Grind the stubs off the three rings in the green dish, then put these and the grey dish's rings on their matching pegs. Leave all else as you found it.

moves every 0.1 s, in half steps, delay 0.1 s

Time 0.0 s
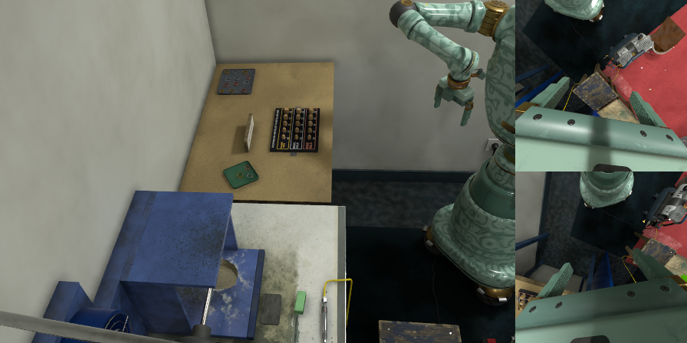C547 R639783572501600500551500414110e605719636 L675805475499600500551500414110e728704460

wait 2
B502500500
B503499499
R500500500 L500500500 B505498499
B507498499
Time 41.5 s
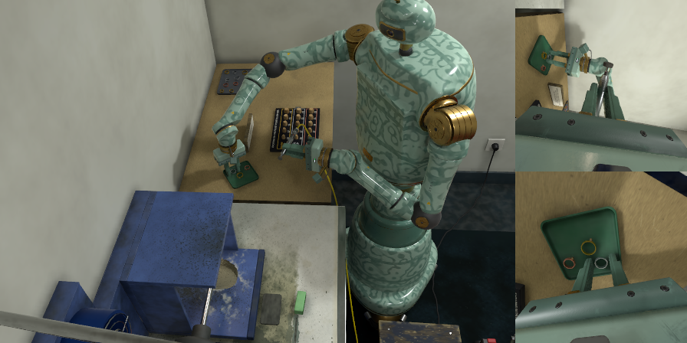C547 R445835571501600500412500453029e490748619 L495781545407500538500400500015e602806486

R502468501504502501483
R508458500517506506500
R515454500532512510500
R529468493544516515500
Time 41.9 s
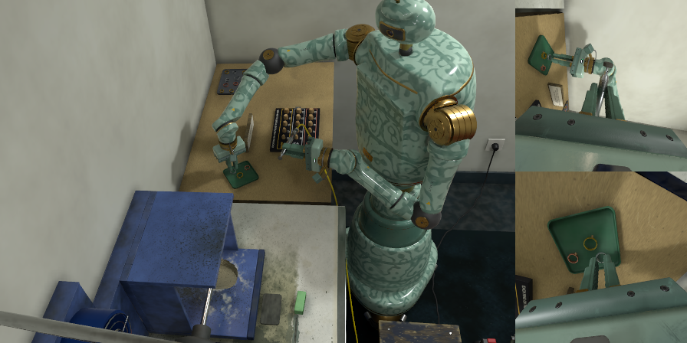C547 R446828572497600509410501456012e489741617 L495781545407500538500400500015e602806486

R540484488549518519500
R542492488547518518500
R538494489541514517500
R529496491529510514500
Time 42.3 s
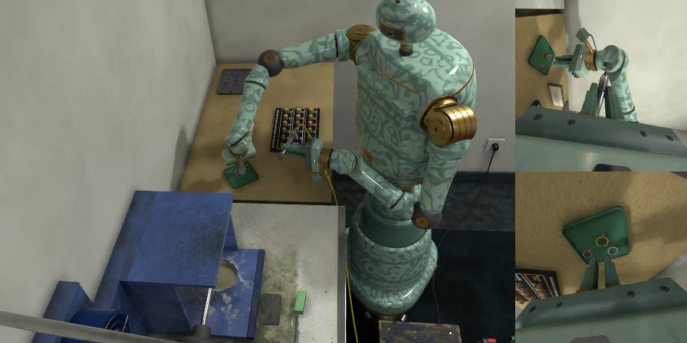C547 R453825570489591539406502467012e489738604 L495781545407500538500400500015e602806486

R522496493520508509500
R511498497512504503500
R504500499
hold
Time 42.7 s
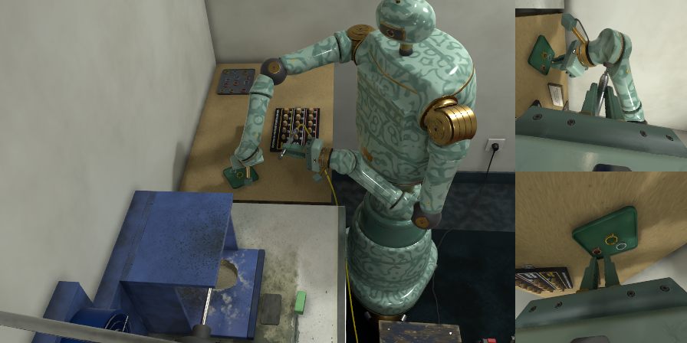C547 R458824568485583554404500473012e491738594 L495781545407500538500400500015e602806486

R502500501500500500500
hold
hold
hold
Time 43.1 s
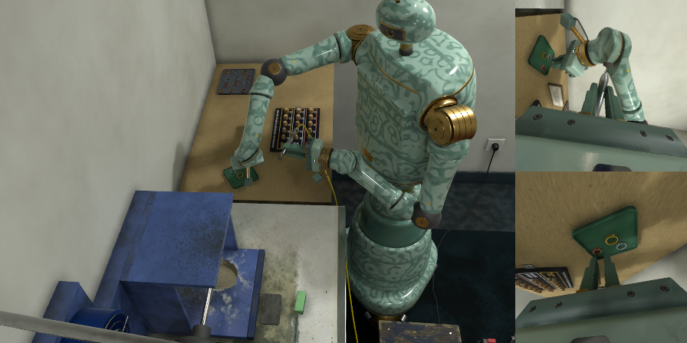C547 R458825568485583554404500473012e491739594 L495781545407500538500400500015e602806486

hold
hold
hold
hold
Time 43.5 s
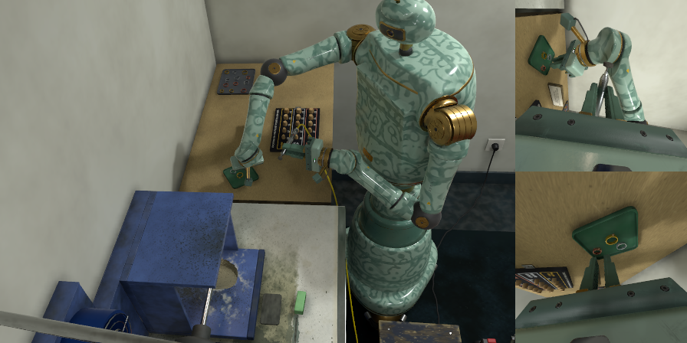C547 R458825568485583554404500473012e491739594 L495781545407500538500400500015e602806486

R495500519
R492504537
R491522541
R491540535
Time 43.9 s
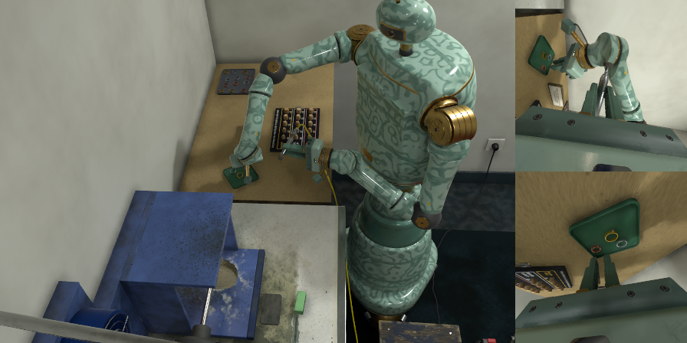C547 R457826573485583554404500473012e490739598 L495781545407500538500400500015e602806486

R495540519
R498530506
R502516501
R500504500
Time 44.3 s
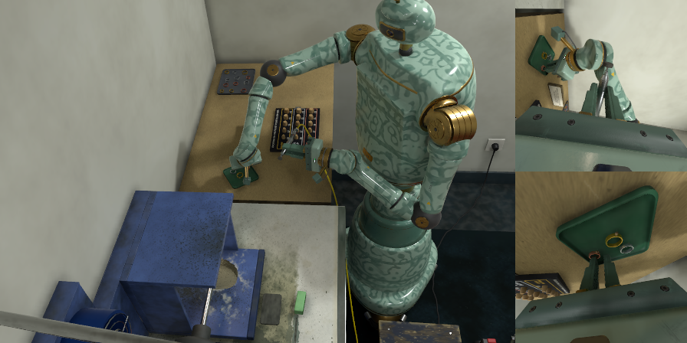C547 R456834577485583554404500473012e491744599 L495781545407500538500400500015e602806486

R496500499
R490498497
R488498497
R488498497
